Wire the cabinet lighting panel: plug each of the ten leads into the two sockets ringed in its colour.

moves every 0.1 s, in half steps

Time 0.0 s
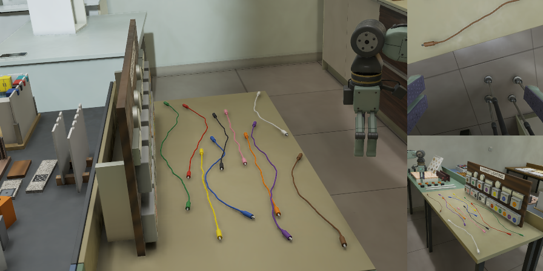C524 R580634525500600500518500598120e666589501

hold
B501499501
B503495502
B507491504
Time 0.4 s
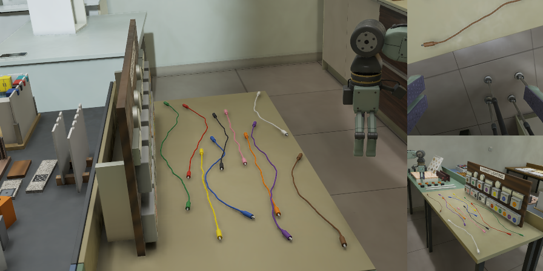C524 R580634526500600500517500599120e666589502

B511486507
B515482509
B517478511
B520474513
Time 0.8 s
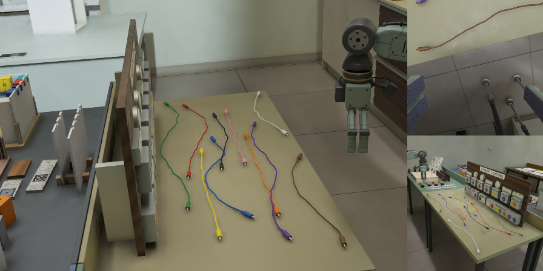C524 R576634531500600500514500599120e663589509

B523470515
B526467516
B527465517
B529463518
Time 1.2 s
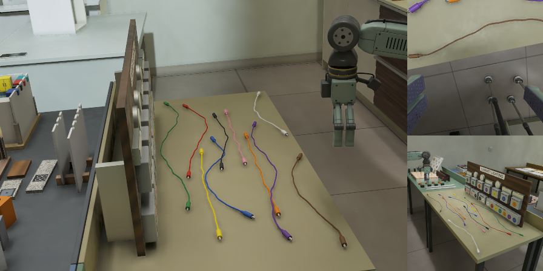C524 R571634539500600500510500600120e658589522

B531460520
B532459521
B533459521
B534458521
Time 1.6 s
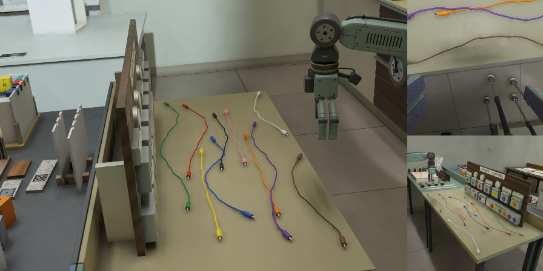C524 R561633550500600500503500600120e651589538

B533458521
B533458521
B532460520
B531461519
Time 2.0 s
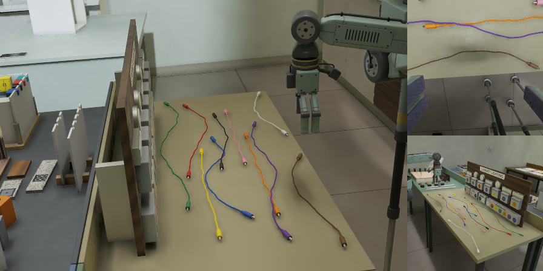C524 R552634561500600500496500600120e642589553

B528463518
B527465517
B525469516
B522472514
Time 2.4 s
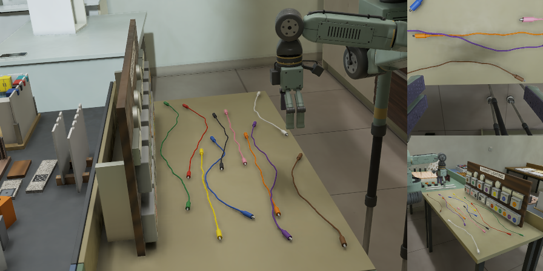C524 R544634568500600500491500600120e634589566

B519475512
B516479510
B513483509
B510488507
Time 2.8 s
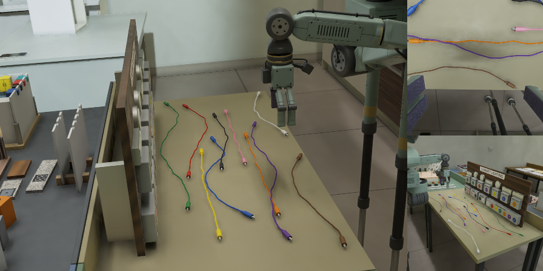C524 R539634573500600500488500599120e628589574

B506492504
hold
hold
hold
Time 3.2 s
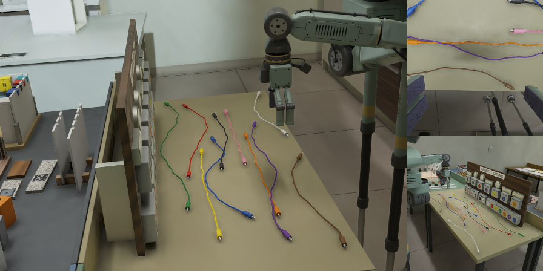C524 R538633573500600500488500599120e627589576

hold
hold
hold
R498500502
R489500511
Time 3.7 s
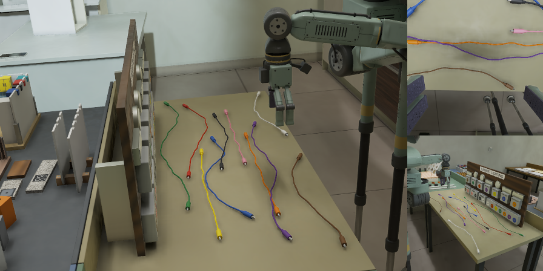C524 R538634574500600500488500599120e627589576

R475500525498500500500e475502493
R461498537496500501500e461506489
R449498552e449506488
R441498569496502501500e435506488
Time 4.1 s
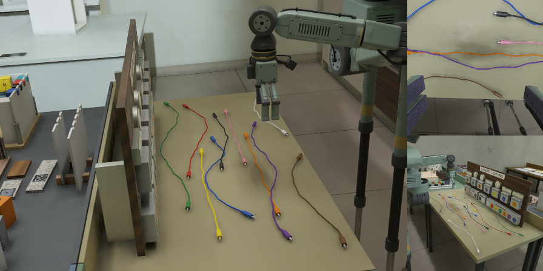C524 R529633583499600498488502599120e619590574

R435498583496502503500e423508490
R431496598495502505500e412510493
R432496612495502507500e403512498
R439496621495500509500e399512506
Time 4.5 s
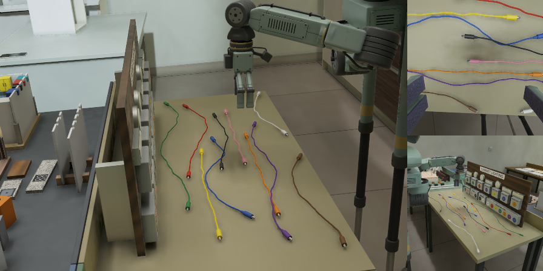C524 R514632606495600493489506599120e599591572

R446496630497500510500e396510513
R453494633499500510500e395512519
R463494636501502512500e396514527
R476494632502502512500e403514532
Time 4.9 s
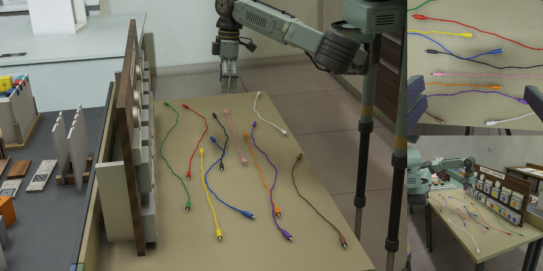C524 R504631636487599492489507599120e576593577

R486494629504500513500e409514537
R494494616505500511500e418512540
R501496605505502509500e428512542
R505496593505500509500e439510539
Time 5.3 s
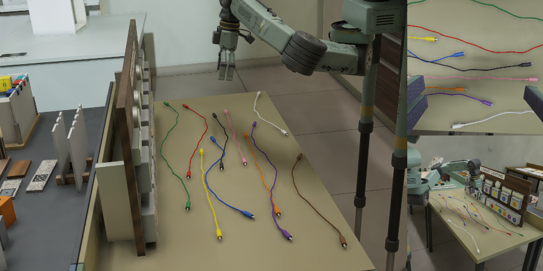C524 R503630661480598494488504599120e557596586

R507496573505500507500e452510532
R509496558505502505500e465508526
R507498539503500504500e478506515
R503498521
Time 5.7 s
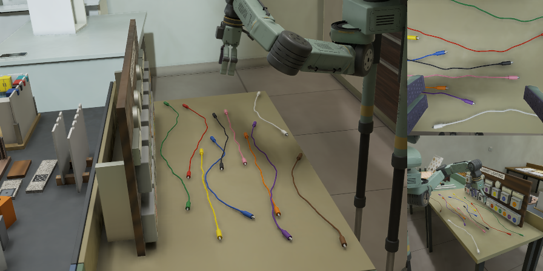C524 R505629672476597496488501599120e548597592

R501500506502500500500
R500500500
hold
R500500500
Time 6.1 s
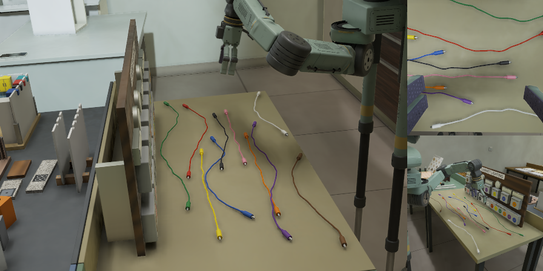C524 R505629673476597497488500599120e548597593

R500498500500500500460
R501486504500500500460e510472503
R499478510500502500460e513454508
R487488523500504500460e496468518
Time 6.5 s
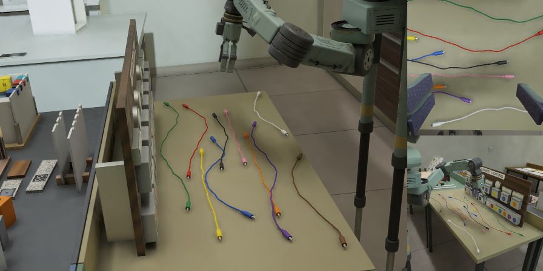C524 R504626674476597497489500599102e549592594

R473506537500508498460e474492527
R460528549500522498460e457514539
R448540562500536498460e448528544
R436546575500546496460e439536555
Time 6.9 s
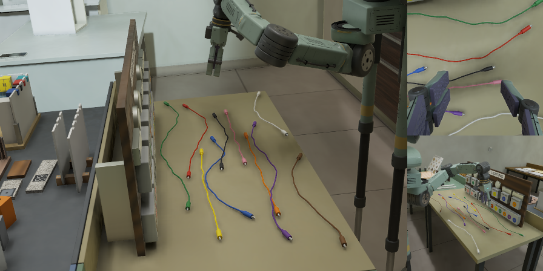C524 R496631684478597501505500600070e540594602

R434548580500552496460e440538561
R431548584499554496462
R429546584498552498500
R427546586500554498500
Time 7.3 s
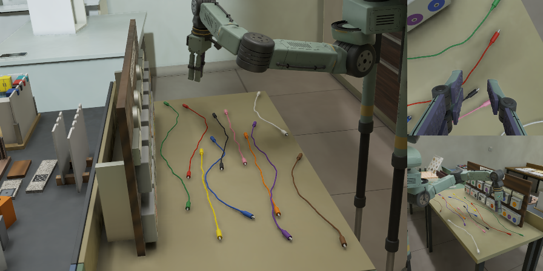C524 R479643705485598508547500588029e527602617

R423548581498556498500e457532585
R420548577498556498500e462530592
R418548573498552500500e468526599
R424548561498548500500
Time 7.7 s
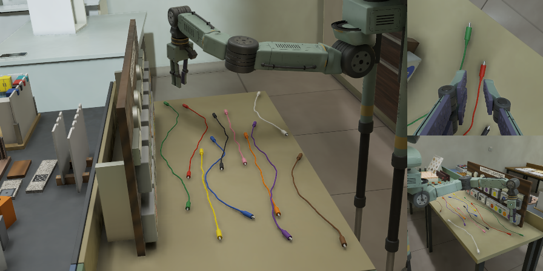C524 R462653721492599511578499562023e518608638

R432546548498540500512
R443546535498526502500
R457542523500514502500
R474536513
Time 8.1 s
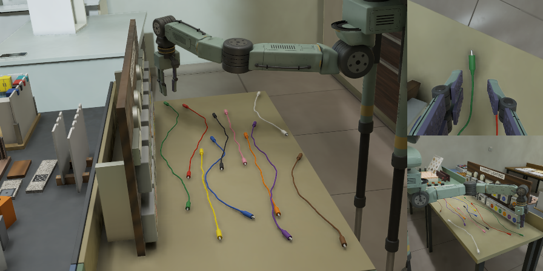C524 R451663728495599511588499547035e516614655

R487526504
R494514501
R500504500500500502500
hold
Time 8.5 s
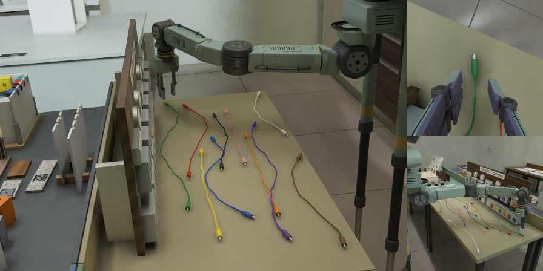C524 R450666728494599511588500547035e516616656

hold
R498516502500496500482
R496532503500494500500
R496540503498496500500
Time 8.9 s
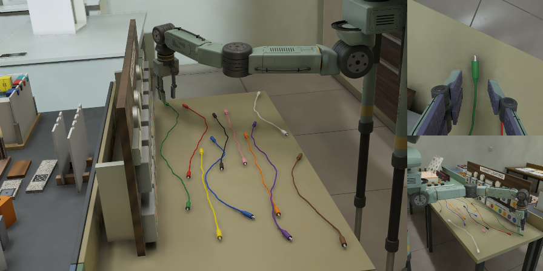C524 R449670728494599511587500550035e515618656

R498538504498496500500e500512504
R500530502
R502520500
R500512500
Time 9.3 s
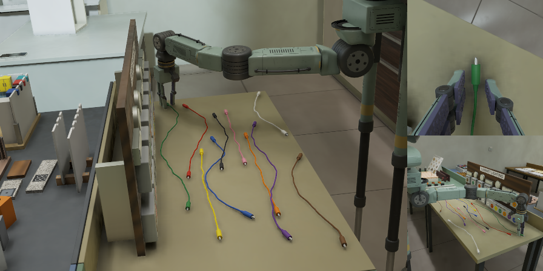C524 R449676729493599510586500551024e515620657

R500506500
hold
hold
hold
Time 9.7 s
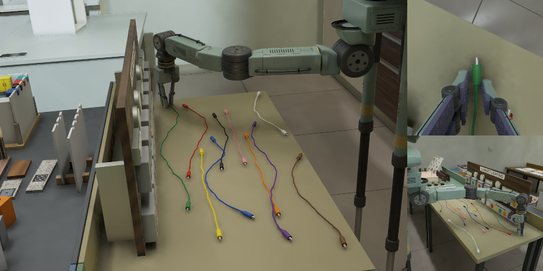C524 R449676729493599510586501551017e515620657

R502502502502500498483
R502500502
hold
hold
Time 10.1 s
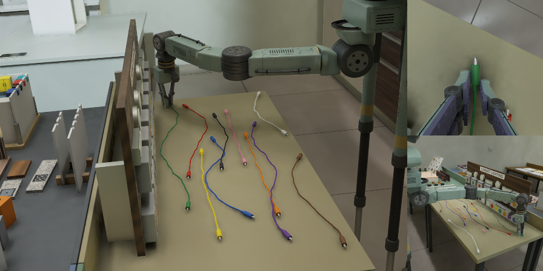C524 R450676729494599511586500551012e515621657

hold
hold
hold
R500484498
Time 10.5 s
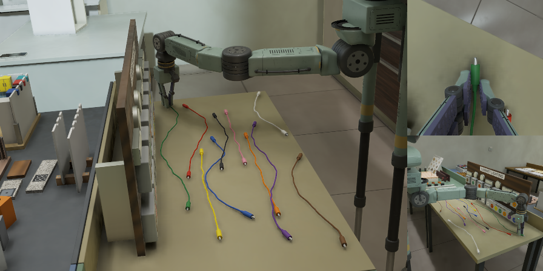C524 R450676729494599511586500551011e515621657

R501466492500498500500
R503452474500490500500
R508448453500478500500e504472450
R511456427500464500500e507472428
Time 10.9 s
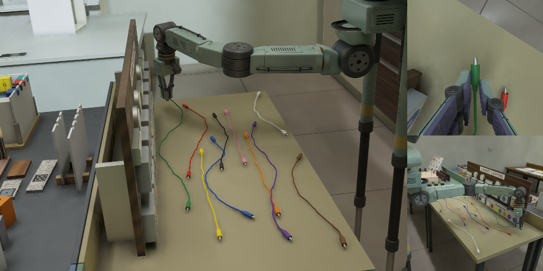C524 R451665721492599510579500561011e516616650

R514470407498452498500e515480413
R515480393500444498500e518488405
R518488389500442498500e524490406
R518494391500444498500e529492411
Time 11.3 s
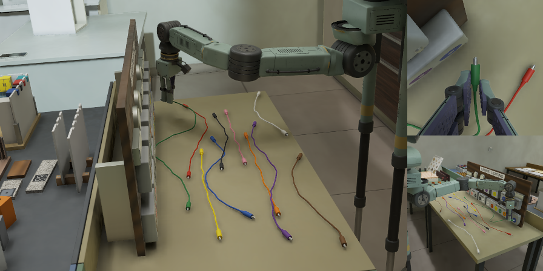C524 R454661698489599506548500588011e520613630

R516496389500444498500e535494414
R516498389500442498500e536494422
R517500395498444498500
R514498401498450498500
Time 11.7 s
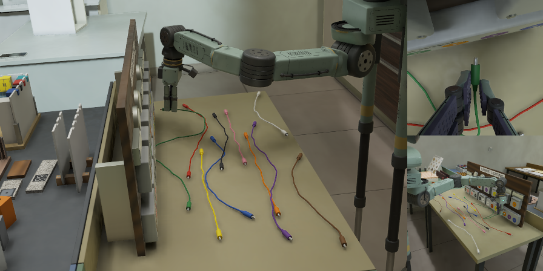C524 R458661674488599501507500600011e528612612

R511500411500458498500
R505508430500474498500e527500461
R497516445498486500500
R490520469
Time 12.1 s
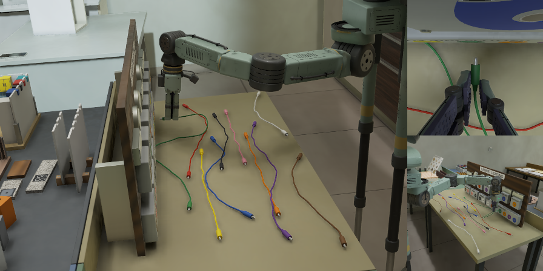C524 R459663660488599499489500599011e534612603

R488520486
R493512495
hold
R500500500
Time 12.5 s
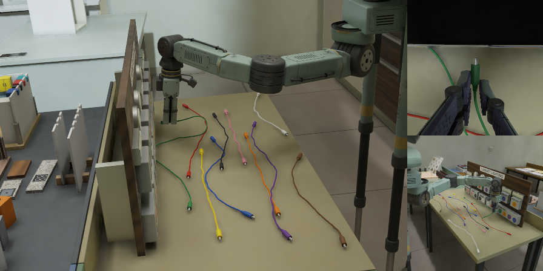C524 R457665659488599499489500599011e534614603

hold
hold
R494500501
R488498501502498500500
R486500500
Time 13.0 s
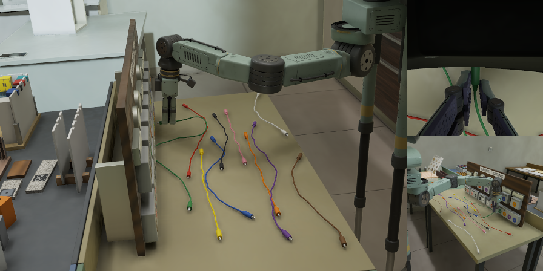C524 R456665659488599499488500599011e533614604

R490500501
R492500501
R492498499
R492500499
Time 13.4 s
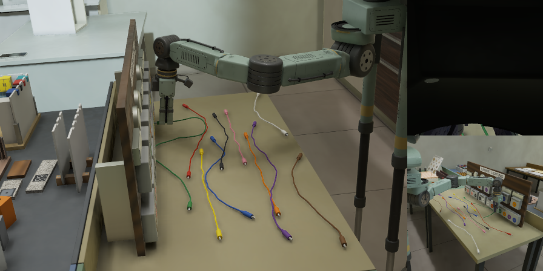C524 R454665659488599499488499599011e532614605

R494500499
R496500500
hold
hold
R492500499500500504500
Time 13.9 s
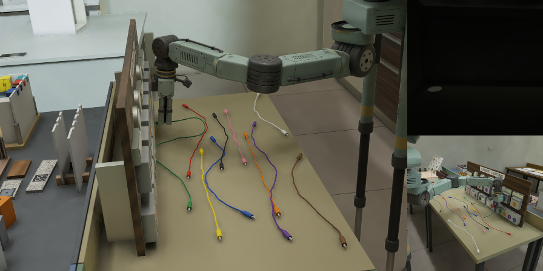C524 R453665659488599499488499599011e532614605

R486500498499500506500
R486500498499500508500
R486498498499500508500
R488498499
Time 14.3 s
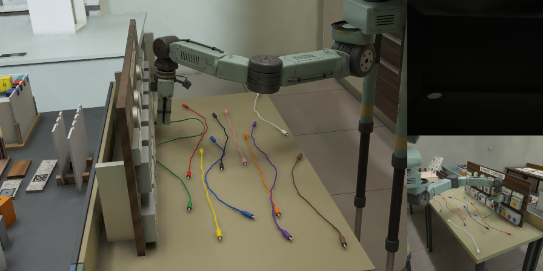C524 R452665659486599499488500599011e532615605

hold
hold
R492498499
R496500500500500502500
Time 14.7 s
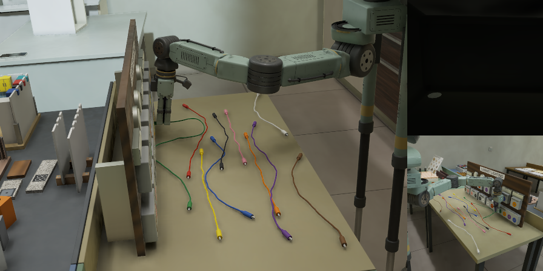C524 R452665659485599499488500599011e532615605

R500500500
R502500500500500500500e502490498
Re502492498
hold
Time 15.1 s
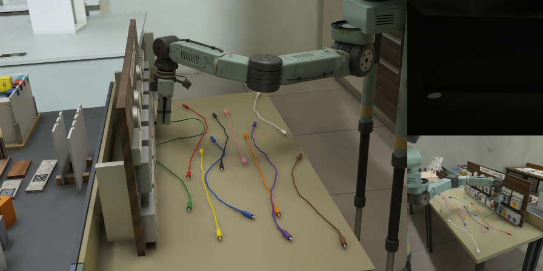C524 R452665659485599499488500599011e532613605

hold
hold
R502500500500500500511
hold
hold
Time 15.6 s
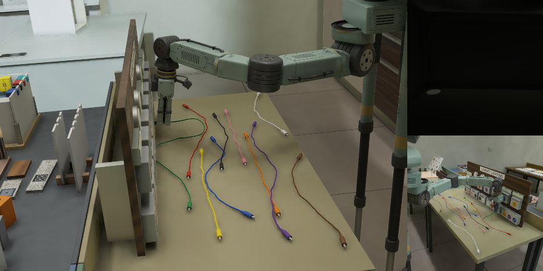C524 R452665659485599499488500599020e533614605

R500500500
hold
hold
R502492500
R504476500
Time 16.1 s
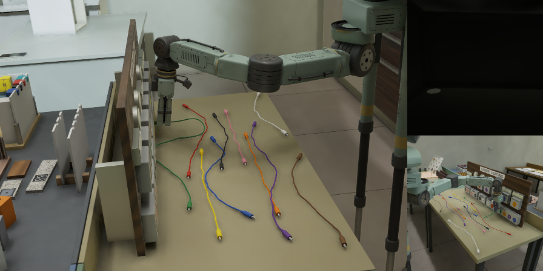C524 R452665659485599499488500599022e533613605

R510460499500506500500
R521448495500520500500
R534450486500534498500
R549464478500548498500e535486460
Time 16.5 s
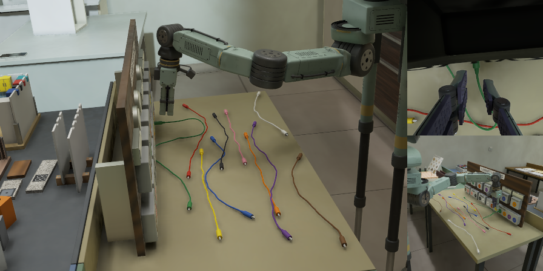C524 R457654657485599501502500600022e536610602

R562480469500556498500e545496449
R569490464500560498500e551510444
R571496464498564498500e551516448
R573502465498564498500e552516452
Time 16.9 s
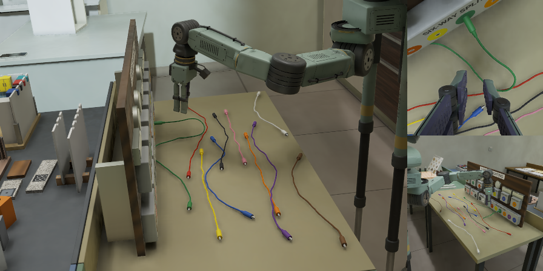C524 R472651650488599506546500589022e547611590

R573506465499562496500e554520454
R573512463499562496500e554524458
R567518466498562498500e551528462
R556526473500556498500e544528471
